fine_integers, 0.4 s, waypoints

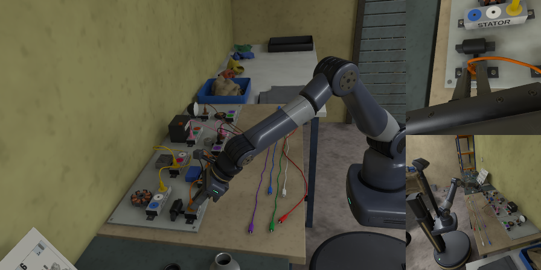R 653 356 49, 63 15 -76, 24 -97 0, 12. Base. Camera 372 1089 684, 26 -85 -46, -96 -24 -11
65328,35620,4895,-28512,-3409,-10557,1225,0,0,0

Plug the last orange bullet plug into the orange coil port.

65373,35618,5084,-28530,-3413,-10541,2725,-14,17,3
